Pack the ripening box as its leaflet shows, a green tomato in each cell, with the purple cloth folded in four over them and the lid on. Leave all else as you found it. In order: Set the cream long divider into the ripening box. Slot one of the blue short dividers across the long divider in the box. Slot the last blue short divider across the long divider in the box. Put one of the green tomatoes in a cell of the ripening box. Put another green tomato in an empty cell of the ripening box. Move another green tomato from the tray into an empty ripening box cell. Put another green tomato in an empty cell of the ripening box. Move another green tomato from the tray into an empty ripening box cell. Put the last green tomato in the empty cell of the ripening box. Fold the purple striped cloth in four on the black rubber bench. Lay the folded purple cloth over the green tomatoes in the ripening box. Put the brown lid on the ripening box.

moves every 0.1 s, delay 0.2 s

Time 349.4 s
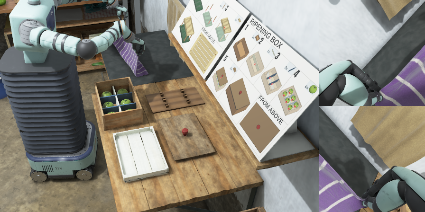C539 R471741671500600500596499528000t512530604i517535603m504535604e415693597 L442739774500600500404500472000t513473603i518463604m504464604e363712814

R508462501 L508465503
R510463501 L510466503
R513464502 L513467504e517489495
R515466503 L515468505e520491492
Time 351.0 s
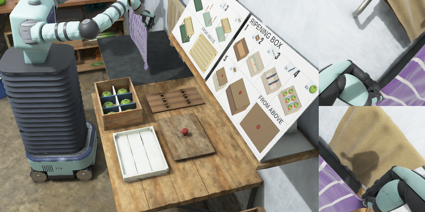C539 R486707675500600500596500528000t512530604i517535603m504535604e418677610 L456707778500600500404500472000t513473603i518463604m504464604e379697809

hold
hold
hold
hold
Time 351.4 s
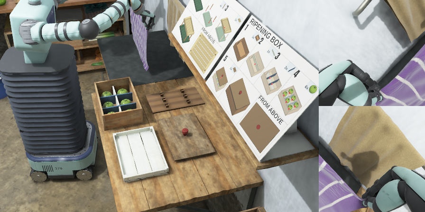C539 R486707675500600500596500528000t512530604i517535603m504535604e418677610 L456707778500600500404500472000t513473603i518463604m504464604e379697809

hold
hold
hold
hold
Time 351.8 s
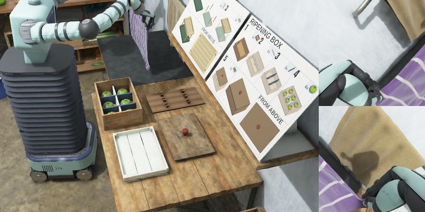C539 R486707675500600500596500528000t512530604i517535603m504535604e418677610 L456707778500600500404500472000t513473603i518463604m504464604e379697809

hold
hold
hold
hold
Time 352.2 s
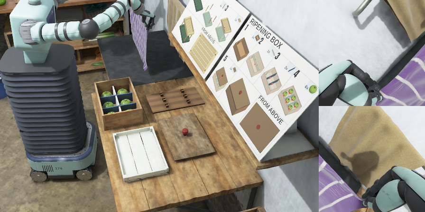C539 R486707675500600500596500528000t512530604i517535603m504535604e418677610 L456707778500600500404500472000t513473603i518463604m504464604e379697809

hold
hold
hold
hold
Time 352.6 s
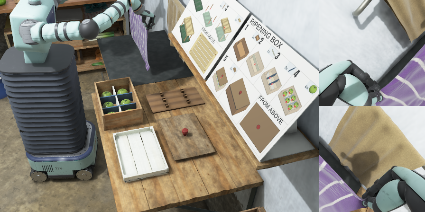C539 R486707675500600500596500528000t512530604i517535603m504535604e418677610 L456707778500600500404500472000t513473603i518463604m504464604e379697809

hold
hold
hold
hold
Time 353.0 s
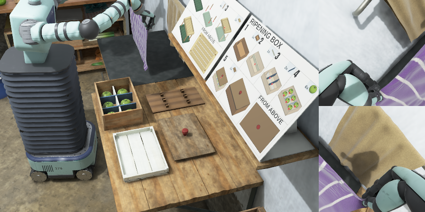C539 R486707675500600500596500528000t512530604i517535603m504535604e418677610 L456707778500600500404500472000t513473603i518463604m504464604e379697809

hold
hold
hold
hold
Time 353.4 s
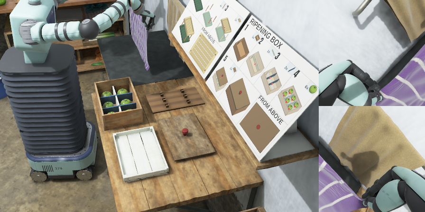C539 R486707675500600500596500528000t512530604i517535603m504535604e418677610 L456707778500600500404500472000t513473603i518463604m504464604e379697809

hold
hold
hold
hold
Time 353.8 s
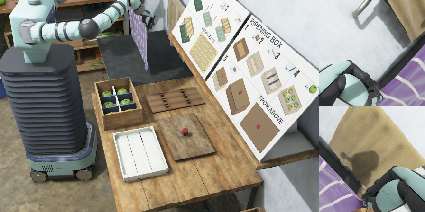C539 R486707675500600500596500528000t512530604i517535603m504535604e418677610 L456707778500600500404500472000t513473603i518463604m504464604e379697809

hold
hold
hold
R507506500 L506505502
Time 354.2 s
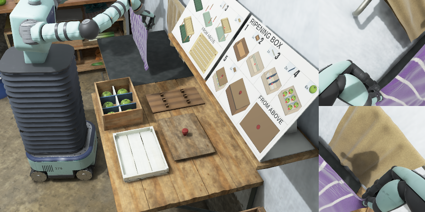C539 R486707675500600500596500528000t512530604i517535603m504535604e418677610 L456707778500600500404500472000t513473603i518463604m504464604e379697809

R514512502 L513512504
R514518501500501500500 L514518504
R508521500 L508521503500499499500
R495519496 L494519499
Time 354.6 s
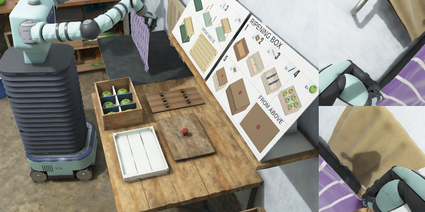C539 R490712677500600500596500528000t512530604i517535603m504535604e419680614 L461712779500600500404500472000t513473603i518463604m504464604e381700808

R481516493 L481516494e487512506
R475515491 L476515493
R476516490 L476515493
R478517491 L477517493
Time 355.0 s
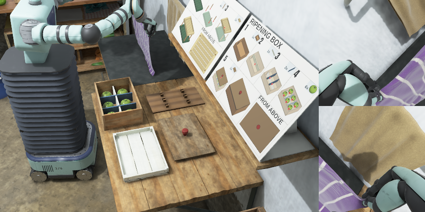C539 R485720675500600500596500527000t512530604i517535603m504535604e418684608 L455720778501600500404501472000t513473603i518463604m504464604e375704810

R479518492 L478519494
R479519493 L479518494
R478518492e495505486 L479518494
R478519492 L479519494
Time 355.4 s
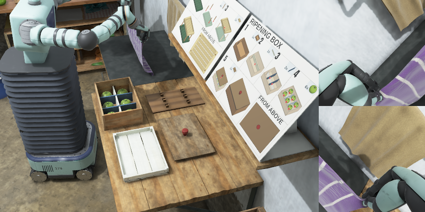C539 R476728672501600500596499527000t512530604i517535603m504535604e416687600 L446728775501600500404501471000t513473603i518463604m504464604e367706814

R479519492 L479519494e486510503
R480520492 L479519494e486511502
R480520493 L480520494
R480520493 L480520495
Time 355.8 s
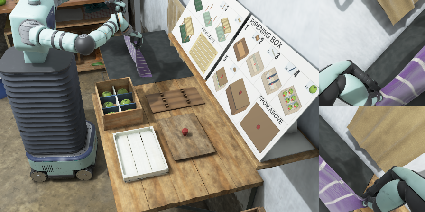C539 R467736670500600500596499527000t512530604i517535603m504535604e414690594 L437736772501600500404501472000t513473603i518463604m504464604e360709815

R480520493 L480520494
R480520493 L480520494
R480520493 L480520494
R483516494 L483516495
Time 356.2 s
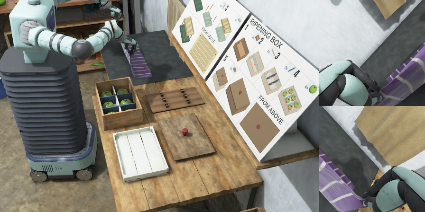C539 R459745667500600500596500527000t512530604i517535603m504535604e411694590 L429745770501600500404501471000t513473603i518463604m504464604e354712816

R487512495 L487512497
R493507496 L492507498
R497503498
hold
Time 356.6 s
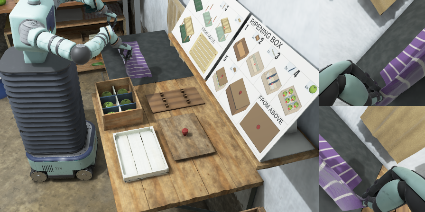C539 R454751666500600500596500527000t512530604i517535603m504535604e410697587 L424751769501600500404501471000t513473603i518463604m504464604e350714817

hold
hold
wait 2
R501499499 L500500501
R507503501499500501500 L508503503500501502500
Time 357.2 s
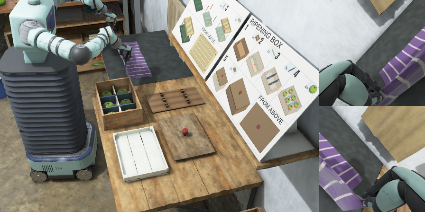C539 R453751666500600500596500527000t512530604i517535603m504535604e410697587 L424751769501600500404500472000t513473603i518463604m504464604e350714817

R515508503499500503500 L516507505499501503500
R522512504499499504500 L523511506499500504500e516516492
R525514505499499505500 L527514507499500505500
R526516505498500505500 L527515508499501505500
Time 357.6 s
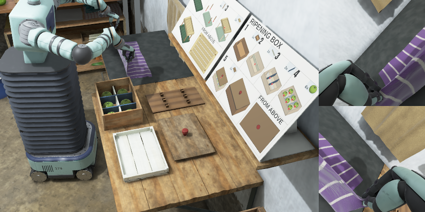C539 R459754667496600499596504528000t512530604i517536603m504535604e412699592 L430754770496600499404496472000t513473603i518463604m504464604e354718815

R525516505498500504500 L526516508499501504500
R523517506499500504500 L524517507499500504500
R521518505499500504500 L523519507499500505500
R520519504499500504500 L522520507499500505500
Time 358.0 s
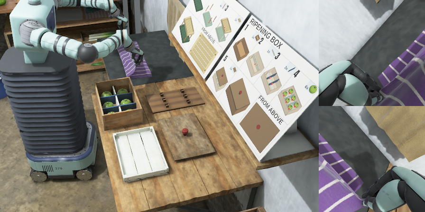C539 R471762670488599497595513527000t512530603i518536603m504535604e416703601 L442761773488599496405488473000t513473603i518462604m504464604e363723810

R519520504498499504500 L520520506499500504500
R517520504498499504500 L517520505499500504500
R515519503499500503500 L515520505500500503500
R513519502499500503500 L513520505500501503500
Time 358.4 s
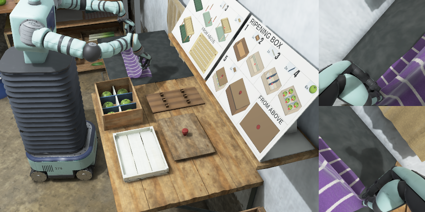C539 R479771673480598494594520528000t512531603i518536603m504535604e418708613 L451770776480598494406480473000t513472603i518462604m504464604e370727805

R511518502499500503500 L511519504499501503500
R509515501499500502500 L510516503499500503500
R507511500499500501500 L507513502
R503506499 L503507501
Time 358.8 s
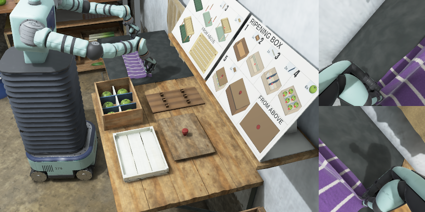C539 R484778674476597493593525527000t512531603i518536603m504535604e418712624 L457778778475597493407474474000t513472603i518462604m504464604e375730800

L499502500501500500500
hold
hold
L499500500t501480492i498513493m500499498
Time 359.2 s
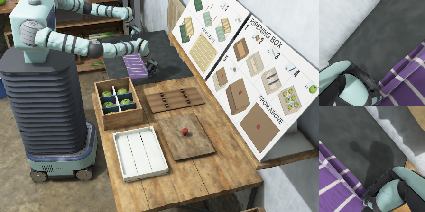C539 R486780675475597493593526527000t512531603i518536603m504535604e417713627 L458780778475597493407474473000t513472603i518462604m504464604e376731799

Lt496509501i499491502m500490501
Lm500490501
Li499491502m500490500
Lt498504500i500491501m500489500
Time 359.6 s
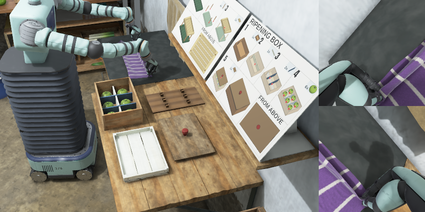C539 R486780674475597493593526527000t512531603i518536603m504535604e418713627 L458780778475597493407474473007t510476604i517457605m504456605e376731799

Li500491500m500489500
Li500491500
Li500490499
Li501488500
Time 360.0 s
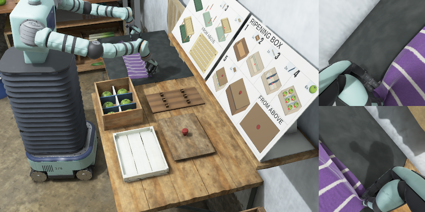C539 R486780674475597493593526527000t512531603i518536603m504535604e417713627 L458781778475597493407474473022t509480604i517447606m504444605e376731799

Li501487499
Li501490500
hold
hold
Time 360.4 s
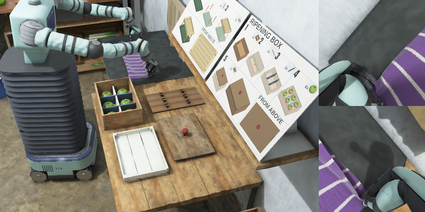C539 R486780674475597493593526527000t512531603i518536603m504535604e417713627 L458781778475597493407474473030t508480604i518432605m504443605e376731799

hold
L499497499i500498500
hold
Li500499500
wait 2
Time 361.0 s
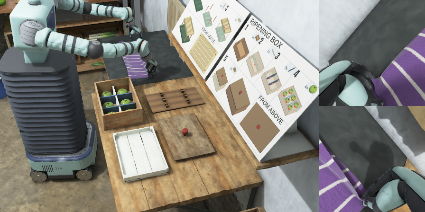C539 R486780674475597493593526527000t512531603i518536603m504535604e417713627 L458780778475597493407474473032t508480604i518430605m504443605e376731799

Rt499503499i499504501m500510501
Rt496488501i499509503
Ri499509502m500510500
Rt499490501i500509502m500511501
Rt500496500i500509501m500512501
Ri500509501m500511502
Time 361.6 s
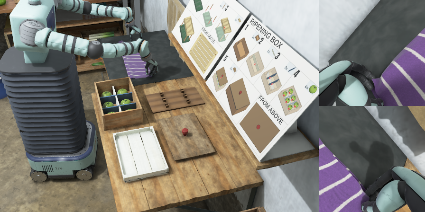C539 R486780674475597493593526527013t508521604i517545606m504547604e417713627 L458780778475597493407474473032t508480604i518430605m504443605e376731799

Ri500509500
Ri501509500m500503500
Ri501509499
Ri501511499
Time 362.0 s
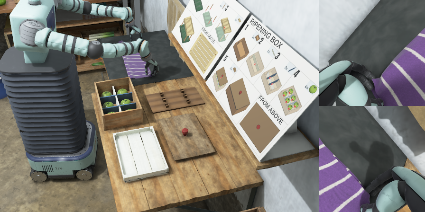C539 R486780674475597493593526527024t509520604i517556606m504558606e417713627 L458780778475597493407474473032t508480604i518430605m504443605e376731799

Ri500511499
hold
hold
hold
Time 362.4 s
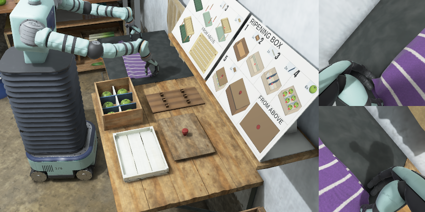C539 R486780674475597493593526527031t509520604i518568605m504558605e417713627 L458780778475597493407474473032t508480604i518430605m504443605e376731799

R498498499
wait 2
R504498500501500497500 L506498501501500497500
R510498502502500495500 L513498503502500494500
R513498503502500493500 L517497504502500492500
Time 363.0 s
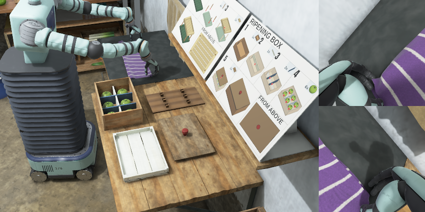C539 R486780675477597493593524527032t509520604i517569605m504558605e417713627 L459780779476597494407476473032t508480604i518430605m504443605e376731798

R514497504502500492500 L516494504502500491500
R509487502502500492500 L508483502502500492500
R502476500502500493500 L498472499502500493500
R492470497502500494500e504484471 L484469494502500494500
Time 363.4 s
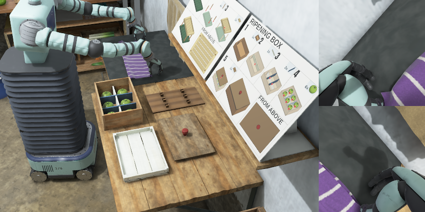C539 R493778677487599496595513528032t509520604i517569605m504558605e417713629 L466778780488599496405487473032t508480604i518430605m504443605e377731798

R482469494502500495500 L471471490502500496500
R472471491502500497500 L462475487501500497500
R466473490501500498500 L457479485500500498500
R463475489501500498500 L455481485500500498500
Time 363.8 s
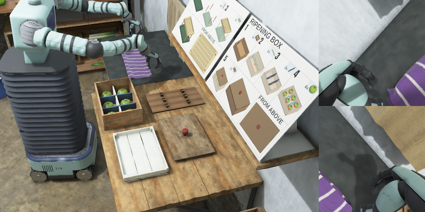C539 R487766675495600499596505528032t509520604i517569605m504558605e418706613 L455766777496600499404496473032t508480604i518430605m504443605e368728805

R463476489501500498500 L455481486501500498500
R467479491501500499500 L459483486e480491510
R473482492500500499500 L465486488500500500500
R480487494 L475490491
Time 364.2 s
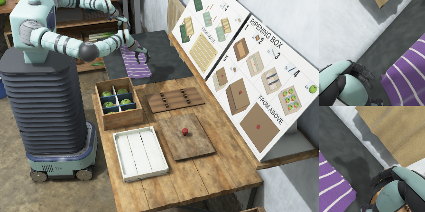C539 R470755671500600500596500528032t509520604i517569605m504558605e415700598 L435757770500600500404500473032t508480604i518430605m504443605e357723812

R487492496500500500500 L484493494500500500500
R494496498 L492496497
R497498499 L497498499
hold
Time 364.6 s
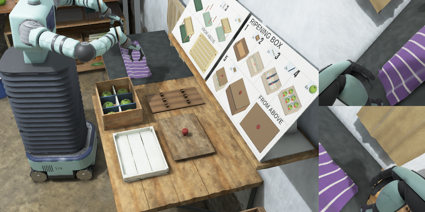C539 R466753669501600500596499528032t509520604i517569605m504558605e413698594 L429755768500600500404500473032t508480604i518430605m504443605e353721814

R499498499
hold
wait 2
R500499500
hold
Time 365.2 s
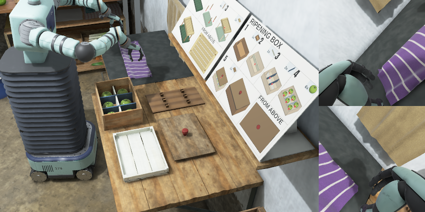C539 R466752669500600500596500528032t509520604i517569605m504558605e413697594 L429755769500600500404500473032t508480604i518430605m504443605e353721814

hold
hold
L500509501t504504501i500507500m500494500
L501521503500501500500
L502534504500503500500
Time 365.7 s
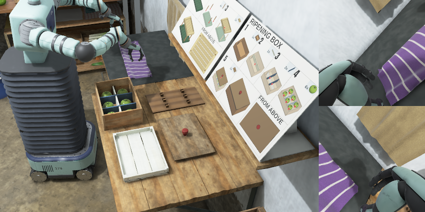C539 R466752669500600500596500528032t509520604i517569605m504558605e413697594 L429756769500600500404500473032t509480604i518430605m504443605e352722814

L503542505500503499500
L502542504500502499500
L500536502501502500500
L499526501
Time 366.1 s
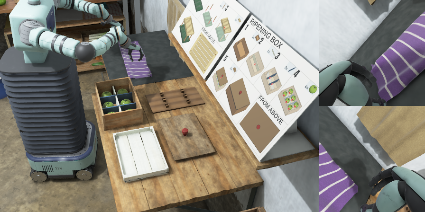C539 R466752669500600500596500528032t509520604i517569605m504558605e413698594 L431772771500600499403500476035t512484605i518436605m504437605e348730810

L499516500
L499507499
L499501499
hold
